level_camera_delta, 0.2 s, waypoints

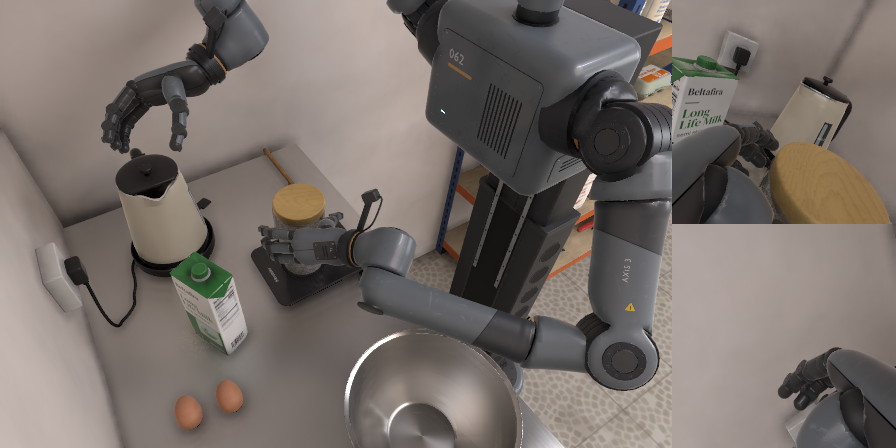R -278 417 558, -12 47 -88, -99 1 13, 78, tips 17 -1 123, 28 94 125, 6 94 124, -17 94 121. L -72 676 627, -27 48 83, 95 -2 31, 96, tips 17 26 115, 31 -121 113, 6 -118 118, -19 -115 116. Camera 830, -1 73 68, 100 1 0

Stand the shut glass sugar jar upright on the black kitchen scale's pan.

R500500499t500501501i500500500m500500500r500500500 L508485475t500501500i500502502m500499499r499496498
